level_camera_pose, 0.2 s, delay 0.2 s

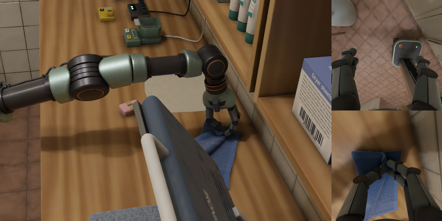R 197 884 1092, 25 97 3, 94 -24 -24, 0, tips 0 -8 146, 12 8 147, -12 7 148. L -813 899 1530, 0 100 0, 84 0 -55, 126, tips 0 75 145, 12 -74 147, -12 -74 147. Camera 917, 2 60 80, 100 -3 0
R549721523525597503594476476000t500500500i500500500m500500500 L297725632500600500584500445126t500500500i500500500m500500500

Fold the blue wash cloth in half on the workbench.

R550721523525597503594476476000t500506496i500497497m500497497 L297725633
